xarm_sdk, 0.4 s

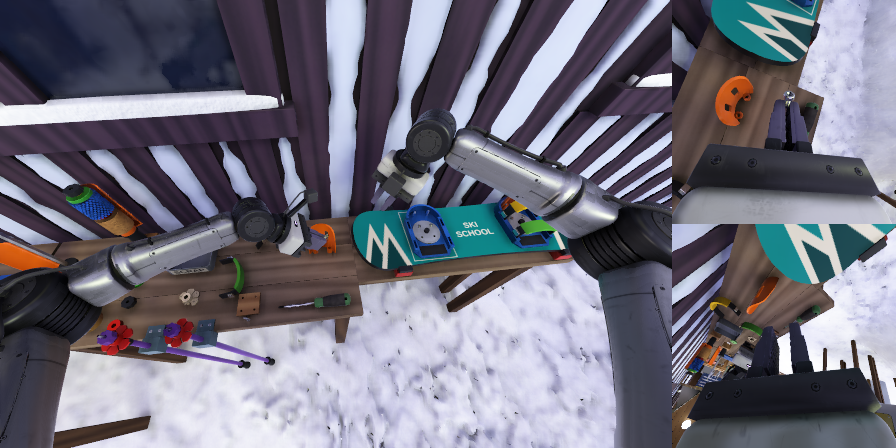R 565 -151 265, 2 33 -94, -64 -72 -27, 17. L 526 7 169, 3 -71 -70, -97 -18 14, 3. Base. Head -6 55. Camera 232 -8 661, 57 -6 -82, -11 -99 0
right.set_servo_cartesian([565.0, -151.2, 264.9, -164.3, 11.6, -38.3])
right.set_gripper_position(150)
left.set_servo_cartesian([525.7, 7.5, 169.2, 169.0, -44.5, -72.0])
left.set_gripper_position(28)
base.move(0.0, 0.0, 0.0)
head.move(-6.1, 55.0)

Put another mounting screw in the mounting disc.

right.set_servo_cartesian([488.9, -92.7, 207.4, -155.7, 2.2, -5.7])
left.set_servo_cartesian([486.6, -26.1, 139.2, 179.7, -54.1, -90.0])
left.set_gripper_position(0)
